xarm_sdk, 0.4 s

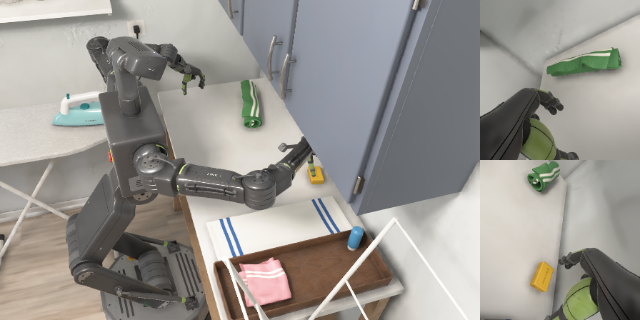R 616 -180 154, 23 -10 -97, 38 92 -1, 96, tips 15 -10 124, 24 104 125, 7 104 126, -10 40 66, -21 39 60. L 335 396 170, -1 0 -100, -94 -35 1, 71, tips 15 -4 124, 23 -89 126, 7 -90 125, -10 -40 66, -21 -39 59. Base. Camera -81 -1137 1228, 29 67 -68, 93 -36 4
right.set_servo_cartesian([615.5, -180.2, 153.6, -179.5, 14.7, 157.7])
right.set_gripper_position(850)
right.move_thumb(15.1, -10.3, 123.6)
right.move_index(23.8, 103.8, 124.9)
right.move_middle(6.6, 104.4, 125.5)
right.move_ring(-9.8, 40.3, 65.9)
right.move_little(-21.5, 39.3, 59.8)
left.set_servo_cartesian([334.6, 395.7, 170.1, 179.5, 0.0, -69.8])
left.set_gripper_position(627)
left.move_thumb(14.8, -3.8, 124.4)
left.move_index(23.3, -89.2, 125.6)
left.move_middle(6.6, -89.9, 124.9)
left.move_ring(-10.2, -40.1, 66.0)
left.move_little(-21.1, -39.1, 59.3)
base.move(0.0, 0.0, 0.0)

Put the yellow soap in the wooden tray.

right.set_servo_cartesian([614.7, -181.3, 153.5, -179.6, 14.7, 157.7])
right.move_thumb(15.2, -10.3, 123.9)
right.move_index(24.2, 104.0, 125.0)
right.move_middle(6.5, 103.9, 125.5)
right.move_ring(-9.9, 40.5, 65.2)
right.move_little(-21.0, 39.2, 59.1)
left.set_servo_cartesian([333.8, 395.0, 170.7, 179.6, 0.0, -69.8])
left.move_thumb(15.0, -3.2, 123.8)
left.move_index(23.4, -89.1, 125.6)
left.move_ring(-10.3, -41.0, 66.2)
left.move_little(-20.8, -39.0, 59.4)
base.move(-1.4, 17.9, 6.0)
